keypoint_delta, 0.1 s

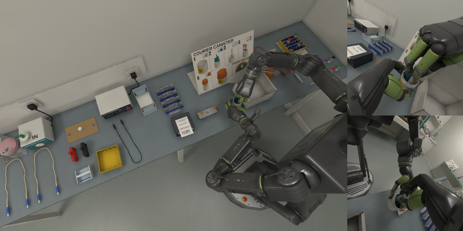R 327 946 477, -5 100 -1, -37 -3 -93, 6, tips 15 35 124, 24 56 125, 6 57 125, -10 43 56, -22 42 51. L 313 1005 478, 33 52 79, 93 -3 -37, 48, tips 15 -15 124, 24 -78 125, 6 -78 125, -10 -43 56, -22 -42 51. Base. Camera 1183, -4 93 38, 100 4 0

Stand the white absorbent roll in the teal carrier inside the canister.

R500505499498500494502500506t499507498i499498499m500495498r500499500l500500500 L500500500486500505514499494t504460487i498521496m500520493r500500500l500500500 B500500500
